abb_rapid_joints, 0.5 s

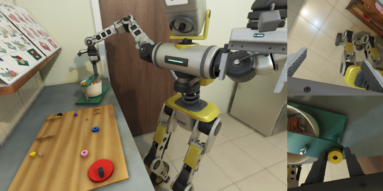R joints 27 127 -61 88 -54 67 -19, 194 -644 145, 1 0 -100, -30 -96 0, 36. L joints 28 120 18 134 -36 100 -133, 195 281 309, 0 0 -100, 0 -100 0, 110. Torso joints 390. Base. Camera 613 359 441, -59 -67 -44, -74 67 -3
T_ROB_R: MoveAbsJ [27.2,126.7,-61.1,88.4,-53.6,66.8,-19.2], vmax, fine, tool0;
T_ROB_R: g_MoveTo 36.1;
T_ROB_L: MoveAbsJ [28.2,120.2,18.0,134.1,-36.0,100.5,-133.5], vmax, fine, tool0;
T_ROB_L: g_MoveTo 110.0;
Set_torso [390.1];
Set_base [0.0,0.0,0.0];

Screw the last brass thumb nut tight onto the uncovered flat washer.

T_ROB_R: MoveAbsJ [37.6,123.1,-62.3,87.9,-62.0,73.3,-77.1], vmax, fine, tool0;
T_ROB_L: MoveAbsJ [28.1,120.3,18.1,134.2,-36.0,100.4,-133.5], vmax, fine, tool0;
